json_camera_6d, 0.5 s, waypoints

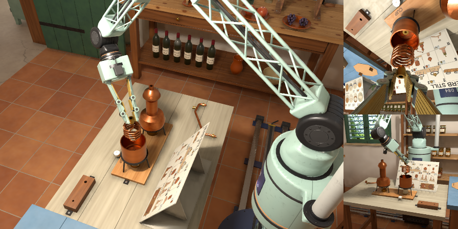R -167 10 1221, 31 95 6, 89 -31 35, 23. Camera 1195, 3 -71 -70
{"arm": {"position": [-0.167, 0.010, 1.221], "rotation": [-0.350, 0.058, 0.935, 0.886, -0.305, 0.350], "gripper": 0.023}}

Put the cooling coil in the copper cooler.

{"arm": {"position": [-0.168, 0.057, 1.267], "rotation": [-0.353, 0.051, 0.934, 0.885, -0.305, 0.351], "gripper": 0.014}}
